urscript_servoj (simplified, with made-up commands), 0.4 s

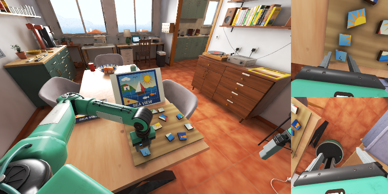R joints 101 65 -79 128 -73 104 -115, 425 -287 252, 0 0 -100, 0 -100 0, 110. L joints 73 48 -84 135 77 -93 132, 392 168 56, 0 0 -100, 73 -69 0, 53. Torso joints 529. Base. Camera 135 36 577, 74 34 -58, 41 -91 0
right: servoj([1.7695, 1.1295, -1.3819, 2.2253, -1.2738, 1.8081, -2.0022])
right: rq_move(0)
left: servoj([1.2815, 0.8401, -1.4701, 2.3483, 1.3492, -1.6265, 2.3044])
left: rq_move(132)
set_torso([0.529])
set_base([0.000, 0.000, 0.0000])

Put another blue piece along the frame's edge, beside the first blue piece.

right: servoj([1.7693, 1.1303, -1.3817, 2.2257, -1.2737, 1.8074, -2.0026])
left: servoj([1.2759, 0.7813, -1.4739, 2.3438, 1.3395, -1.6367, 2.4747])
set_base([0.000, 0.000, 0.0001])
